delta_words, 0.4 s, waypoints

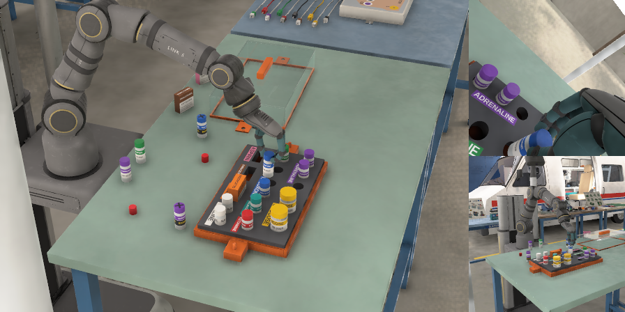R 72 1013 1437, -1 100 0, 86 1 -51, 16, tips 12 24 105, 19 52 105, 3 53 105. Camera 1120, 0 58 82, 100 1 0

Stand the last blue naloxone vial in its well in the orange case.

R right 6 down 10 near 6 ccw 1 close 15t503520494i498488496m500494498
